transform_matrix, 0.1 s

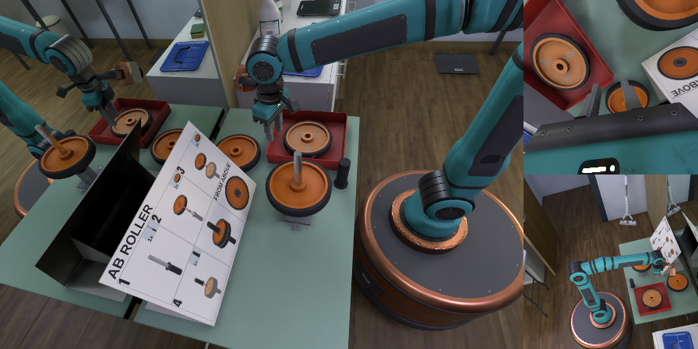R 599 109 167, -1 1 -100, 24 97 1, 36. Camera 368 645 734, 30 -53 -79, -93 -35 -12
matrix: -0.970 0.244 -0.006 0.599 0.244 0.970 0.009 0.109 0.008 0.008 -1.000 0.167; gripper: 0.036

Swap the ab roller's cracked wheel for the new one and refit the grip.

matrix: -0.936 0.353 0.000 0.654 0.353 0.936 -0.002 0.075 -0.001 -0.002 -1.000 0.140
